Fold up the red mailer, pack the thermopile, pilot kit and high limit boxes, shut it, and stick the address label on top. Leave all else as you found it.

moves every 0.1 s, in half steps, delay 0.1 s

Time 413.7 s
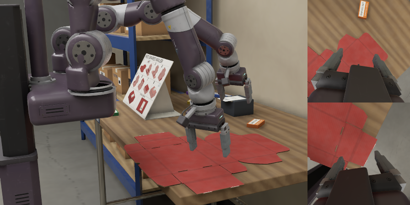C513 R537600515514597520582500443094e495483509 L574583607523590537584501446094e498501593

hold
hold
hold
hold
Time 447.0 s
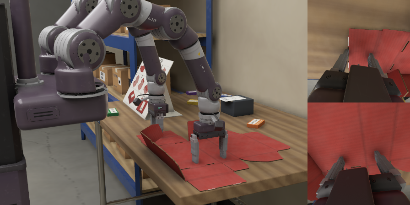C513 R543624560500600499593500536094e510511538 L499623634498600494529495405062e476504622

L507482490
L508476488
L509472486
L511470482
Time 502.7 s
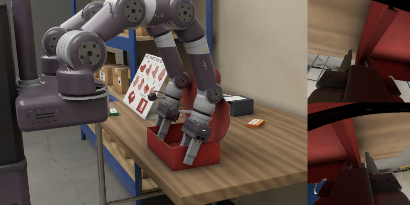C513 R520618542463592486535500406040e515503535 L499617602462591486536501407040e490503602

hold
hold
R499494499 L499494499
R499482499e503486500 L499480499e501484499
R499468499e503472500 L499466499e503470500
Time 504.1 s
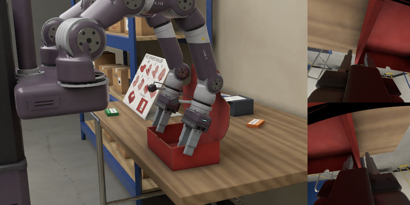C513 R520610542463592486535500406040e515495535 L500609601462591486536501407040e490495602

R499460499 L496460498500500500503
R498438489501502499500 L488440511501496499500
R494424473500504497503 L479428527506490497504
R490436447499508493500 L468446554509480498500
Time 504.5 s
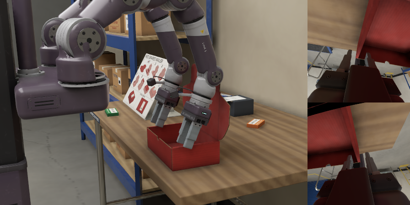C513 R520600540463592487534500406042e512484531 L498599603463592486538501407047e485484603

R488464419500512489500 L461478579512472495504
R487484403502514487500 L459500594513470493500
R487488400502514487504 L458506599514470495504
R486490399501514486500 L458506599516468494500
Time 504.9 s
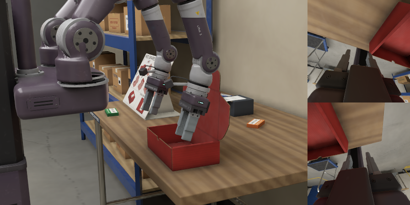C513 R518593523470595491525499403047e509473517 L490595620470595487556506417055e478480616

R485490397501514486500 L456506597516466494504
R485490397501514486500 L455506599516468494500
R486490399498514486504 L456504597516468494505
R487490398498514486500 L458504599516468494500
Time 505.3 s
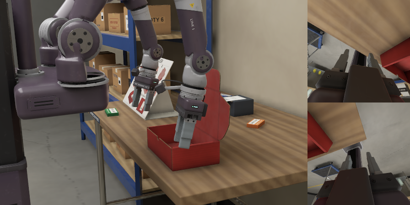C513 R515591502480598496515499401051e506468501 L481596641477597490574511434064e469479629

R487490398501514486500 L457506602516468494504
R486490396501514486500 L456506600516468494500
R485490397498514486504 L456506600517468492504
R487488400498512486500 L456504600517468492500
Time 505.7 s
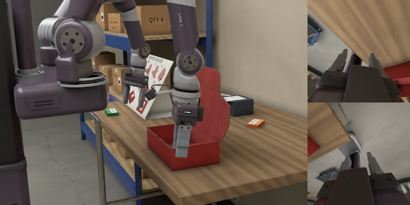C513 R513589483489599499505500400051e502465487 L473598660483598495587512452068e461481637

R489488405499512487500 L456504600516468494504
R489492420499510490500 L457506602516468494500
R493494442499508493500 L456506600516468494505
R496496466 L456504603516468494500
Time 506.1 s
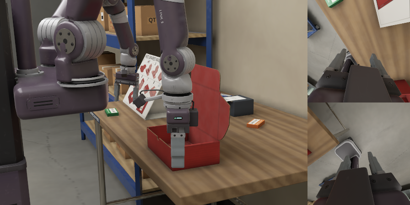C513 R510587463499600501496501400055e495463472 L462599683490599503597511478081e449486648

L455506601516468494504
L455506601517468492500
L455504601517468492504
R497500497 L456504597516468494500
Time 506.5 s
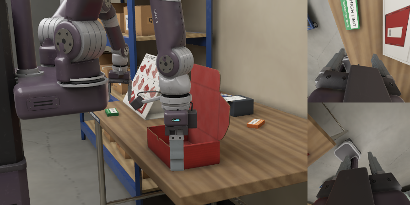C513 R510587460500600500495500400055e494463471 L454600702493599510600507500085e443491654

L458504593516468494500
L464502576513476493500
L475502556510482496500
L485500530
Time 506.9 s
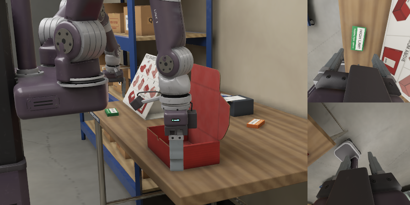C513 R510587460500600500495500400055e494463471 L446601721495598518598501521089e436500660

L494498511503496500500
L497498503
hold
hold
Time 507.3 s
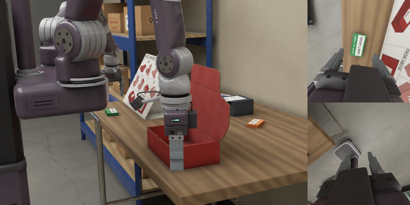C513 R510587460500600500495500400055e494463471 L444601726494598520596500526089e435503661

L497510503
L495526507501500499500
L491546514
L488564516
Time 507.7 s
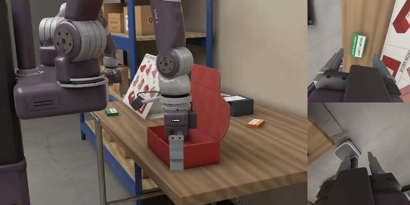C513 R510587460500600500495500400055e494463471 L444604726495598520596500526089e435506661

L491566514
L495558507503500500500
L497546503
L500534500
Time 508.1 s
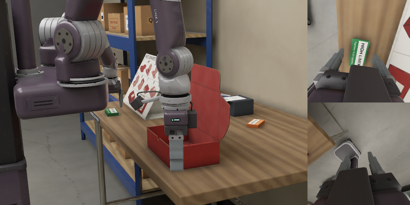C513 R510587460500600500495500400055e494463471 L442617730494598520596500526089e434521663

L500518500
L500506497
hold
L499498499500500500460
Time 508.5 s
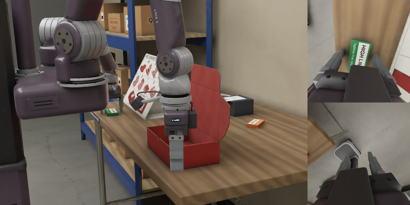C513 R510587460500600500495500400055e494463471 L442622730494598521596500526089e434526663

L499498499500500500460
L499498499500500500476
hold
hold
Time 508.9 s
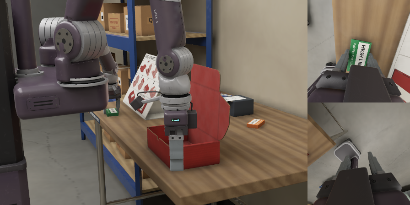C513 R510587460500600500495500400055e494463471 L442622730494598521596500526055e434526663

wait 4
L501496499
hold
hold
hold
L499472499
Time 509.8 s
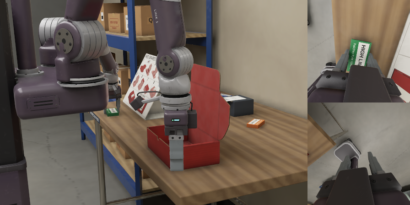C513 R510587460500600500495500400055e494463471 L442622730494598521596500526055e434526663

L497442497
L500414494500502500500
L505400485497504500500
L522412456494512500500
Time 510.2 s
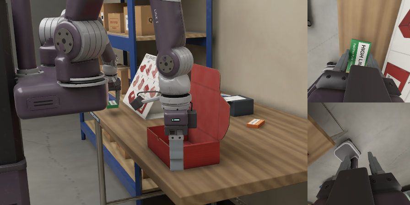C513 R510587460500600500495500400055e494463471 L443607729495598521597500525055e434510662

L539438427492520500500
L549464409490526501500
L554480399487530501500
L554488396487530501500
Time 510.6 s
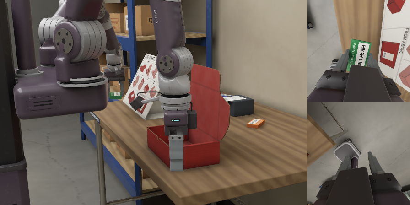C513 R510587460500600500495500400055e494463471 L451598714497598517600501510055e438495658

L554488396487530501500
L554488399487530501500
L553488398487530501500
L554490396487530501500
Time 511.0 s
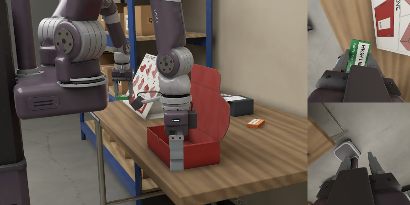C513 R510587460500600500495500400055e494463471 L465596690499600509599502485055e447484648

Re499500501 L554490399489530500500e541470465
L553490398489530500500
L553492398492530500500
L550494397494530500500
